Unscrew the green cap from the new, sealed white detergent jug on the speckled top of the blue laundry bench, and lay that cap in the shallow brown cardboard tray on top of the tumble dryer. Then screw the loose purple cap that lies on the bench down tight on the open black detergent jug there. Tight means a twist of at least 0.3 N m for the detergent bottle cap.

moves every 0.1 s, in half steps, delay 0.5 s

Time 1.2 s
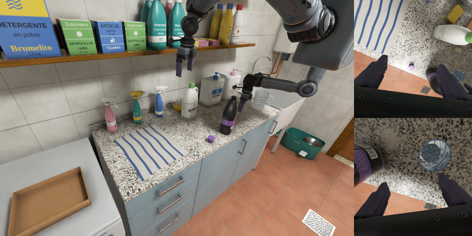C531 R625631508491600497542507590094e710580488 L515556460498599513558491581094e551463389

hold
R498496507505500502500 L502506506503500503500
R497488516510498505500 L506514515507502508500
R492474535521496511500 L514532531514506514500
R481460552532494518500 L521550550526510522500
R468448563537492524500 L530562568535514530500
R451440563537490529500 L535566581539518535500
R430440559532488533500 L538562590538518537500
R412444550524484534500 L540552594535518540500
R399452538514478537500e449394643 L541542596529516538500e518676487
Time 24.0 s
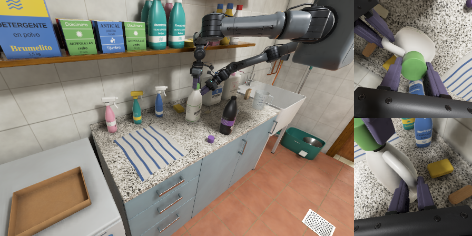C531 R551613525425563478471498596020e673541546 L540595511500600500462500408042e541503442

hold
L500498500
L500500500
R499500498500500500500
hold
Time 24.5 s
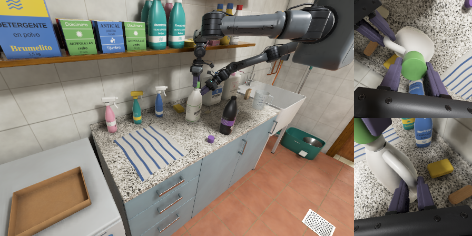C531 R551613525425563478471498596020e673541546 L540592511500600500462500408042e541501442

hold
hold
hold
R500500500500500500500
hold
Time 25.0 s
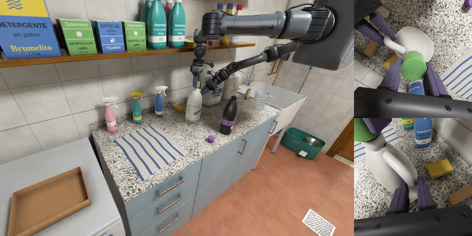C531 R551613525425563479471497596019e673541546 L540591511500600500462500408042e541501442

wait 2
R500500500497500499515 L500492500
L500482500e499484498
L497466499503502503500e496474489
R501500497 L495456493507504508500
R505498492495500498500 L490460474515508518500
R512494493492500497500 L484470457523510528500
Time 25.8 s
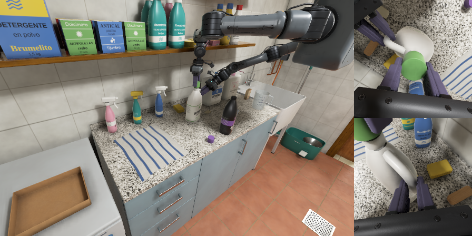C531 R551613525425562479470495595019e673541546 L540591511500600500462500408042e541501442

R524480502 L480488437531510535500
R536464510 L479504422535508540500
R539444513 L481512411534508545500
R534428511 L486510407528506547500
R520412507 L488502417520500546500
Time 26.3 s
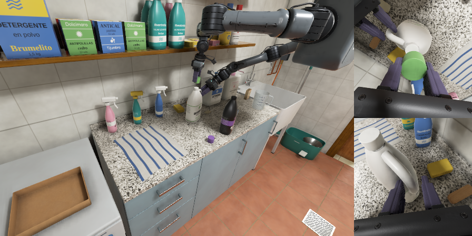C531 R552612525425563478471498596034e674541547 L538582507490599509457504410042e539496434

R508406503 L488498430512496543500
R501408502 L489496453506494534500
R498418501 L492496469503494520500
R498440501 L495498487502496510500
R497462499
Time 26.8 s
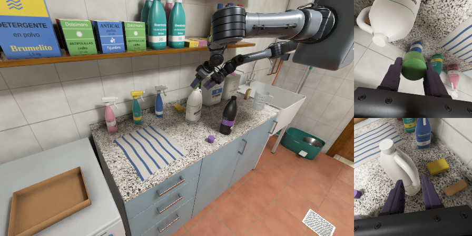C531 R561598527426563478471500596034e683538557 L533582485455581537448509415042e543500394

R500482500
hold
R500500500
hold
hold
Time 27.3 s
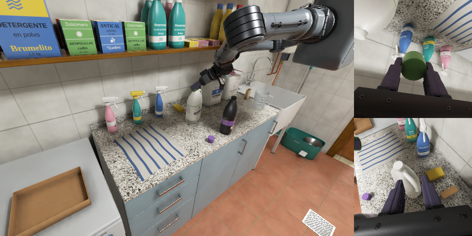C531 R561578528426563477471500596034e685528563 L531581475437568537451502413042e550501379

hold
hold
L501498502
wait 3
B499501499
B497506497
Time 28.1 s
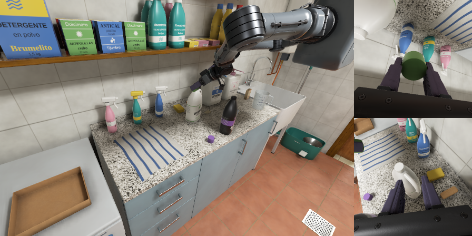C531 R561576528426563477471500596034e685527564 L531582475437568538451502413042e550501379

B494512493
B491518490
B488524486
B486530483
B483535480
B481540477
